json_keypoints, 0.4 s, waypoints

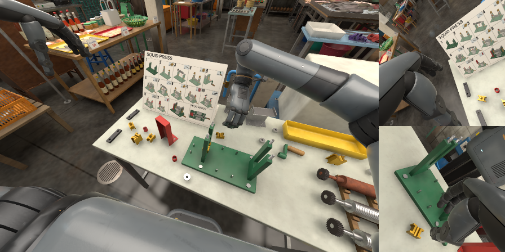R 506 -60 931, -3 21 -98, -99 -15 0, 39, tips 16 19 123, 26 75 125, 6 74 125, -15 74 121. L 395 436 1158, 0 0 -100, -100 0 0, 96, tips 17 13 122, 29 -106 123, 6 -107 125, -18 -107 121. Base. Head 14 50. Camera 125 19 1311, 62 16 -77, 25 -97 0
{"right": {"points": [510.2, -85.2, 1048.2, 535.1, -55.9, 930.8, 477.1, -64.7, 930.9], "thumb": [16.4, 19.4, 123.1], "index": [26.1, 74.7, 124.6], "middle": [5.6, 74.5, 124.6], "ring": [-15.0, 74.4, 120.8]}, "left": {"points": [395.0, 435.6, 1278.4, 336.9, 435.6, 1158.5, 452.9, 435.5, 1158.4], "thumb": [16.9, 12.7, 121.9], "index": [29.1, -106.0, 123.5], "middle": [5.6, -106.9, 124.6], "ring": [-18.0, -107.0, 121.0]}, "base": [0.0, 0.0, 0.000], "head": [0.250, 0.876]}

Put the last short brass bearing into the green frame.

{"right": {"points": [512.6, -81.4, 989.6, 537.9, -51.6, 872.4, 480.0, -61.4, 872.1], "thumb": [16.4, 19.1, 123.1], "index": [25.7, 74.7, 124.5], "middle": [5.6, 75.0, 124.6], "ring": [-14.8, 74.4, 120.8]}, "left": {"points": [395.0, 435.3, 1279.0, 336.9, 435.3, 1159.0, 452.9, 435.2, 1159.0]}}
